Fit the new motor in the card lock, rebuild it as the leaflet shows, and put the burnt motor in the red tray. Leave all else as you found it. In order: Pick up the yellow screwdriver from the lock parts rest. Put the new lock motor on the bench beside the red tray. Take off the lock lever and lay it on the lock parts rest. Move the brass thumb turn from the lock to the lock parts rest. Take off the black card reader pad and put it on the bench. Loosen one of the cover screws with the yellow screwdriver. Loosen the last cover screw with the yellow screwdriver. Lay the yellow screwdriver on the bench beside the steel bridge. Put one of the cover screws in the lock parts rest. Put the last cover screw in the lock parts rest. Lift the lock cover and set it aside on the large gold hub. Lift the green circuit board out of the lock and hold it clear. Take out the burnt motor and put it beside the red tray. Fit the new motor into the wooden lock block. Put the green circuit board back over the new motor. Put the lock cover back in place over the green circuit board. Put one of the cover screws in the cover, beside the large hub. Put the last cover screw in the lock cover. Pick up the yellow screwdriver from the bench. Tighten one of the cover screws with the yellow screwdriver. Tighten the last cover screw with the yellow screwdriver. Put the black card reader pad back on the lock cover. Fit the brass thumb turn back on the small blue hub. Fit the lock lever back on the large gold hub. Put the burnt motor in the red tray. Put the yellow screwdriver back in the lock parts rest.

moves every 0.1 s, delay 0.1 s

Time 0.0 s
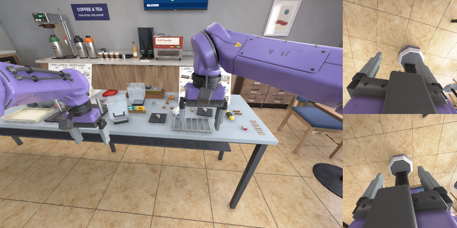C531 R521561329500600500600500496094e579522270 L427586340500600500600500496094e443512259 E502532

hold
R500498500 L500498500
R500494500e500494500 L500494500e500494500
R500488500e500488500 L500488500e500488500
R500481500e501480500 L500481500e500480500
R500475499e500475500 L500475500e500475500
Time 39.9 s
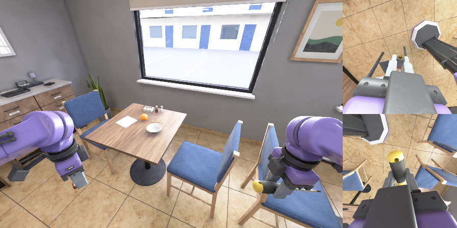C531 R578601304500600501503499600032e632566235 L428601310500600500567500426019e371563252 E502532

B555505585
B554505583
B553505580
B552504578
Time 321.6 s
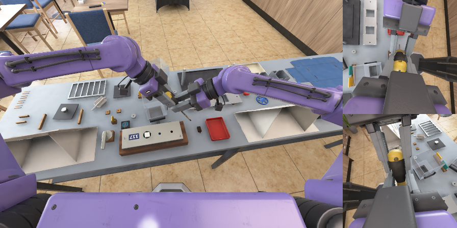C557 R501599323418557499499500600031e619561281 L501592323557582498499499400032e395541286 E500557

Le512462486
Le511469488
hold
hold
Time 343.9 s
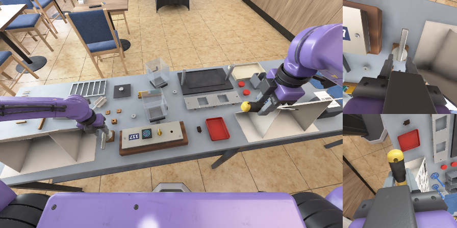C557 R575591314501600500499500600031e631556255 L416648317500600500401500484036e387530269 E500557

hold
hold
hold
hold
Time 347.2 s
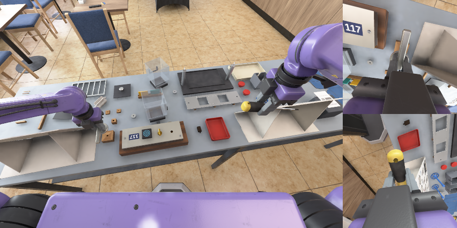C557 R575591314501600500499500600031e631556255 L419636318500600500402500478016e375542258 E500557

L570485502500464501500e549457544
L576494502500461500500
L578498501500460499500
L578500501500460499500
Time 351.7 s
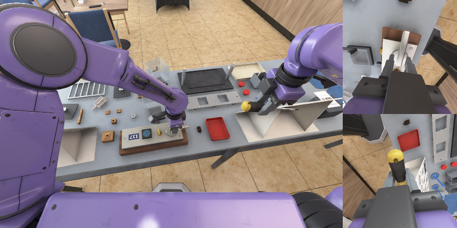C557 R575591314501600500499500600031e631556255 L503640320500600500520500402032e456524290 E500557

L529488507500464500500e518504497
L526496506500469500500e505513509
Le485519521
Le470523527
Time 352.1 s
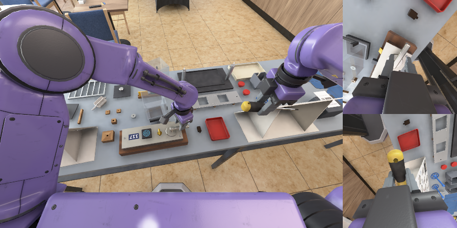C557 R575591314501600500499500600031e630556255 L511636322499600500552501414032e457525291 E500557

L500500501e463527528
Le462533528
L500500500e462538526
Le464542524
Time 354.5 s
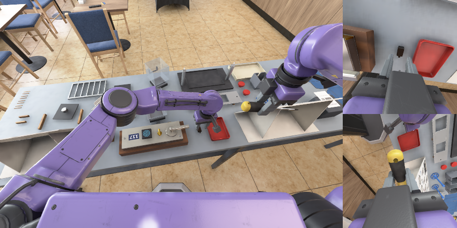C557 R575591314501600500499500600031e631556255 L539657329500600500599500517036e464575304 E500557

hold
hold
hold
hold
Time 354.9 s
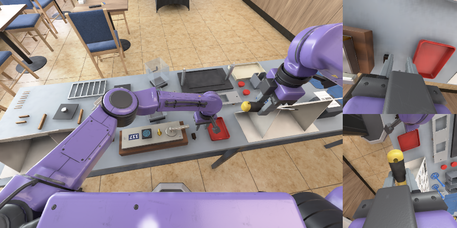C557 R575591314501600500499500600031e631556255 L539657329500600500599500516036e464575304 E500557

hold
R509500498 L496500496506500501500
R520499495 L492501492512499502500
R538499490 L486502485520499504500
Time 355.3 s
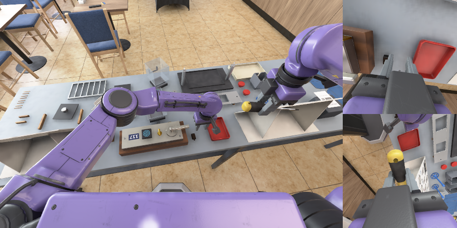C557 R576591314501600500499500600031e631556254 L538658329500600503599500516036e464575303 E500557

R552499486 L482502480526499505496e498469501
R561499484 L480503477529500505500
R563499484 L480504478528500504500e511477495
R553500487 L485510483521500503500e510495496
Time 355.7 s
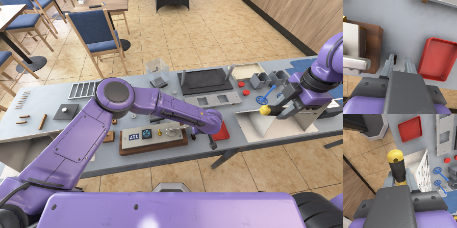C557 R592592310500600501499499600031e634564245 L533659323494595530599500517032e462567304 E500557

R540500491 L490515490513500502500e504513499
R524500495 L495518495e500522502
L497518498503500501500e498524501
L498513499
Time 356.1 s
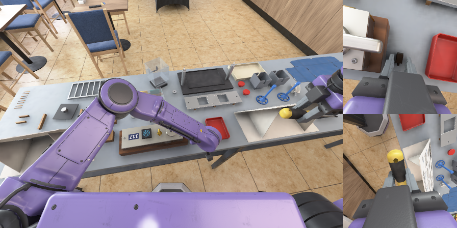C557 R605591307500600500499500600031e634571237 L530663320492589544599500517032e464566304 E500557

L499507499501500500468
L500502500500500500500
hold
hold
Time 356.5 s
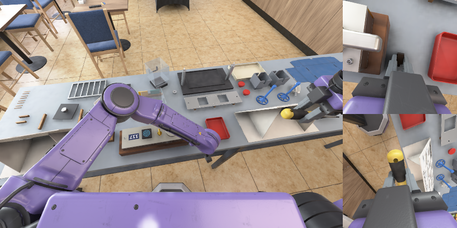C557 R605591307501600500499500600031e634572237 L530665320492589545599500517019e464571304 E500557

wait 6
L500499500
L500492500
L501483500
L504474501500503500500e494485502
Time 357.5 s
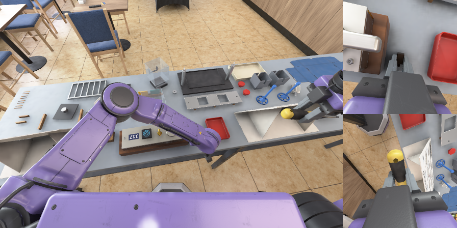C557 R605591307501600500499500600031e634572237 L530664320492589545599500517019e464570304 E500557

L509470504500508500500e494486502
L523476509500520500500e495496502
L537485515500531500500e498505501
L549492519500540500500e503514499
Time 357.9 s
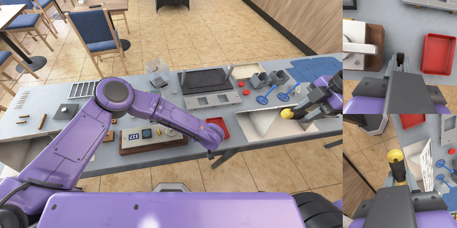C557 R605591307501600500499500600031e635572237 L536656322499589545600501500019e462567304 E500557

L555496520500544500500e505519498
L556498520500546499500e507520497
L554499519501546499500e508522496
L546499517501540498500e508521496
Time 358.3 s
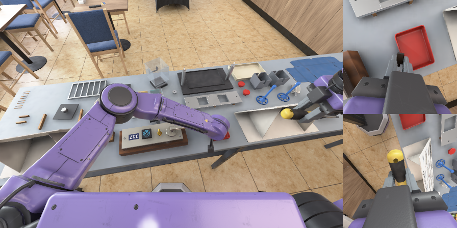C557 R605591307501600500499500600031e634572237 L551655327517590541591501459019e464571304 E500557

L536499513501531499500
L522498508501519499500
L511499504
L504500501500504499500
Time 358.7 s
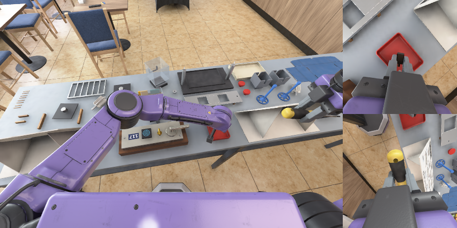C557 R605590307501600500499500600031e634571237 L562654332530589533573501432019e467576302 E500557

hold
hold
hold
hold
L499507499
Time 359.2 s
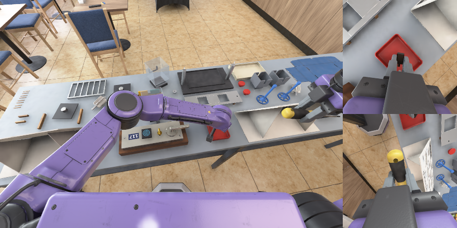C557 R605590307501600500499500600031e635571237 L563654332532589533572500430019e467576302 E500557

L499514499
L499520499
L499522499
L500520500
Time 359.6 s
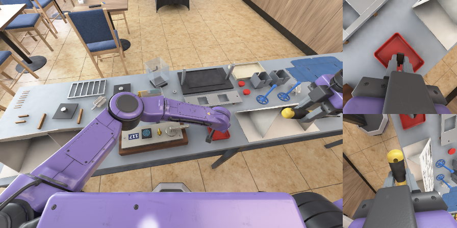C557 R605590307501600500499500600031e635571237 L562658332532589533572500430019e468579301 E500557

L499517500
L500511500
hold
hold
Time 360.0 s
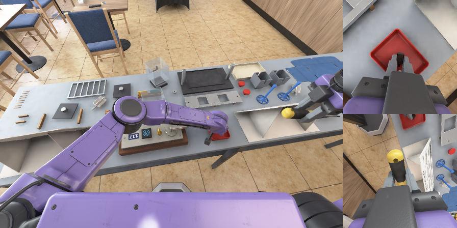C557 R605590307501600500499500600031e634571237 L562663332532589533572500430019e469581301 E500557

hold
L499500499
hold
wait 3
R505499496500507500500 L500500500500500500515
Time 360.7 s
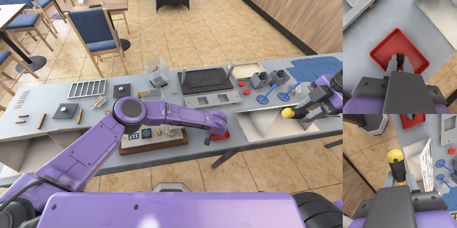C557 R605590307501600500499500600031e635571237 L562663331532589533572500430019e469581301 E500557

R512499491500515500500
R523499483500529500500e499506478
R533499476500541500500e497503467 Le499504499
R542500468500553500500e495496456
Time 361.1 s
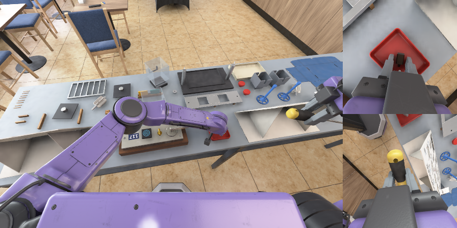C557 R610590303500600500518500598031e634573234 L562664331532589533572500430034e469581300 E500557

R549500463500561500500e492488447 L500499499
R553499460500566500500e488480442 L499490500
R555498459500568499500 L499480500
R555497459500568499500 L497467500
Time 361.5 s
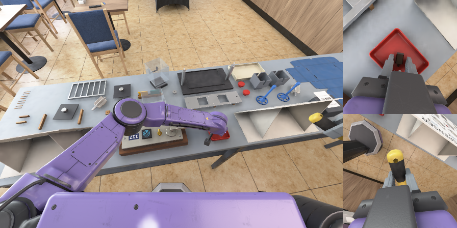C557 R627592291499600500581500558031e631571214 L562663331532589533572500430034e468582301 E500557

R554498459500568499500 L492458500499500501500e486476510
R554498459500569499500e483483465 L478456497498500502500e474473514
R554499459500569499500 L463458495497500503500
R554498459500569500500 L447462493496500504500
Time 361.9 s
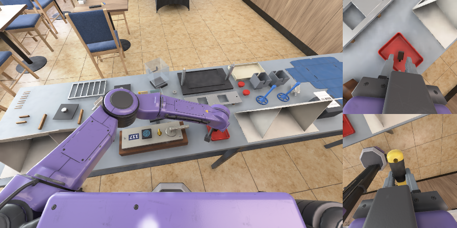C557 R643591279500600501600500495031e627567204 L559651331531590532572500430034e464575303 E500557

R554498459500568500500 L436466492496500504500e441468513
R554499458500568500500e487481484 L431469491495500505500e438471509
R553499459500567499500e489483488 L429471491495501505500e436471503
R550500462500563499500e493488493 L428472490494501506500e437472497
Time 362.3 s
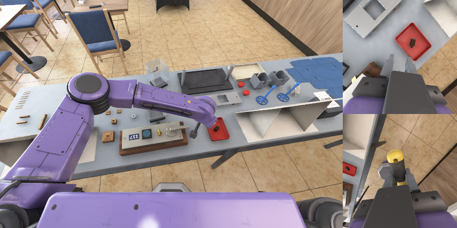C557 R663591265500600500561500421031e621559195 L537639328527592528572500430034e442563308 E500557

R544499466500556499500e496490497 L428471490494501506500e437474492
R534499474500544499500e498492499 L428470490494500506500e437475487
R524500481500531499500 L428471490494500506500e438479483
R514500489500518499500 L428471490494500506500e439481478
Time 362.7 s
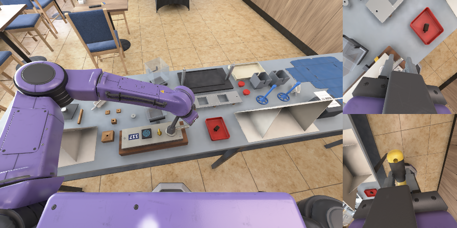C557 R675590255501600500511500401031e620556195 L514629325522595522571500430034e421554305 E500557

L428471490494500506500e439483473
R502500498500503500500 L429471490494500506500e441487469
L429470490494500506500
L429471490494501506500
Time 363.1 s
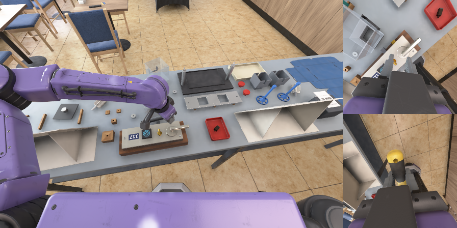C557 R677590254501600500503500400031e620555195 L491619322516597517571500430034e402550295 E500557

L428471490494501506500e449494457
L428471490494500506500e451498454
L428470490494500506500e455502452
L428470490494500506500e459505451
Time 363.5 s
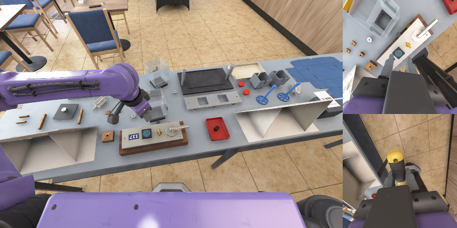C557 R677591254501600500503500400031e620555195 L468610319511599511571500429034e385549281 E500557

L429471490494501506500
L429471490494501506500
L429471490494500506500
L431471490495500505500
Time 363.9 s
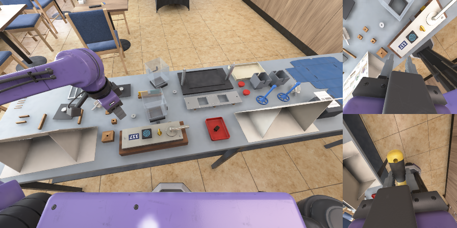C557 R677591254501600500504500400031e620555195 L449602316506600506570500429034e376551269 E500557

L435473491495500505500
L446478493496500504500
L460484494496500504500
L476491497
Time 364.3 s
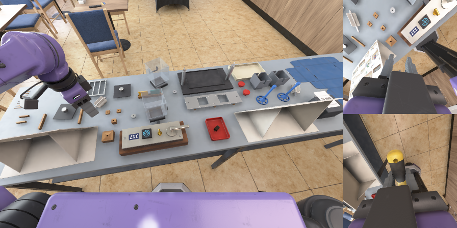C557 R677591254501600500504500400031e620555195 L428593313502600502570500429034e370555254 E500557

L488496499
hold
hold
hold
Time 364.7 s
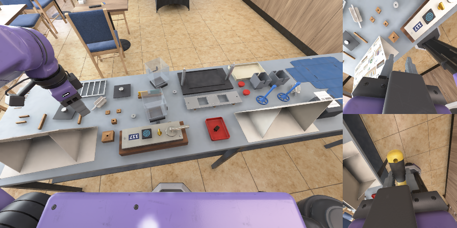C557 R677591254501600500504500400031e620555195 L425592313500600500570500429034e369556253 E500557

R499499500
hold
hold
R499499501
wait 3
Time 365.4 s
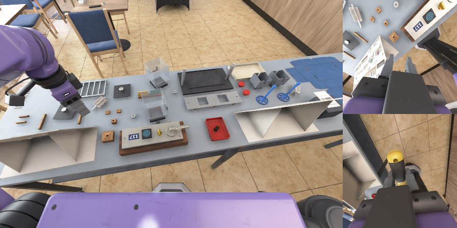C557 R677590254501600500504500400031e620555195 L425592313500600500570500429034e369556253 E500557

B500500501
B497500506
B491500515
B485500526
L498499496 B479499536
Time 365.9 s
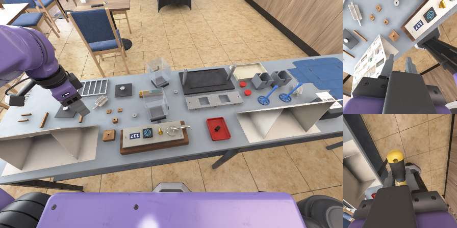C557 R677591254501600500504500400031e620555194 L425592313500600500570500429034e369556252 E500557

R499499498 B473499546
B468498554
B464498561
R500500500 B460498568
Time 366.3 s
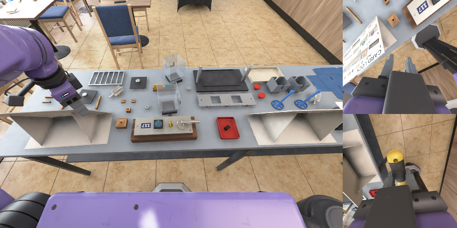C557 R677590254501600500504500400031e620555194 L425592313500600500570500429034e369556252 E500557

R500499500 L500499499 B457497573
B454497580
R499499500 L499499498 B453496582
B452496582
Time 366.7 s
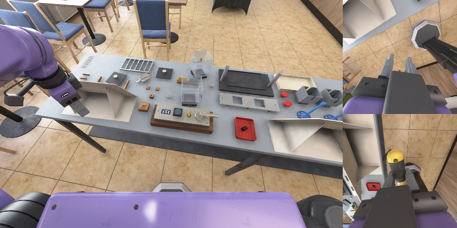C557 R677590254501600500504500400031e621555196 L424592313500600500570500429034e368556246 E500557

B452496582
B453497578
B456497575
B459497572
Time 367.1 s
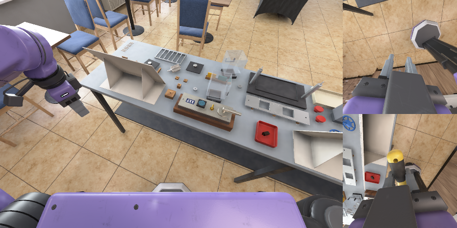C557 R677590255501600500504500400031e621555195 L424592313500600500570500429034e369556252 E500557

B462497567
R501500501 B466498558
R501500500 L501500501 B472498548
B477498539
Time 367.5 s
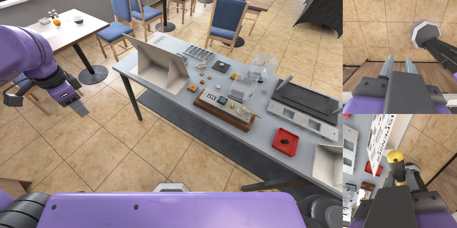C557 R677590255501600500504500400031e621555196 L424591313500600500570500429034e369556249 E500557

R501501500 L502500502 B483499530
L501501503 B489499518
L501501503 B495499509
R500500500
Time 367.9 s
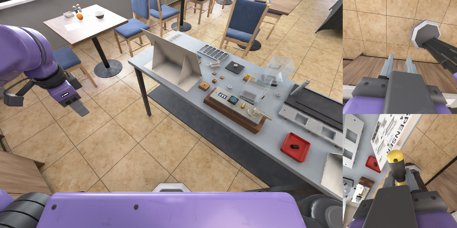C557 R677590254501600500504500400031e620555195 L425591313500600500570500429034e369556253 E500557

hold
hold
hold
hold
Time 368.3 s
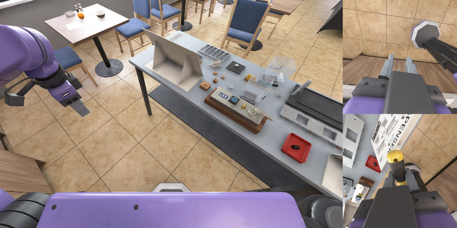C557 R677590254501600500504500400031e620555194 L425592313500600500570500429034e369556253 E500557

R500499500
hold
hold
hold
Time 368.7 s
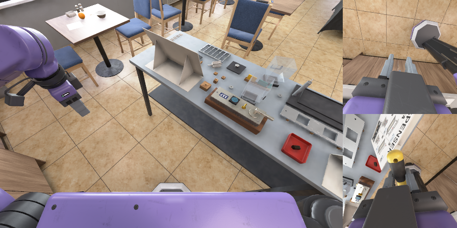C557 R677590254501600500504500400031e620555195 L425592313500600500570500429034e369556253 E500557

hold
B500500500
B503500502
B508500506
B515500512
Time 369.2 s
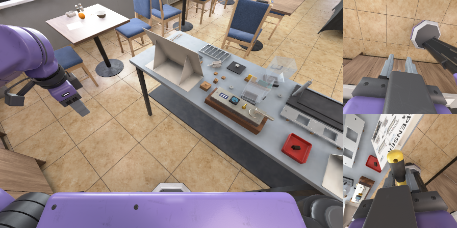C557 R677590254501600500504500400031e620555195 L425591313500600500570500429034e369556253 E500557

B522500519
B529501526
R499500504 B535501532
B541502536
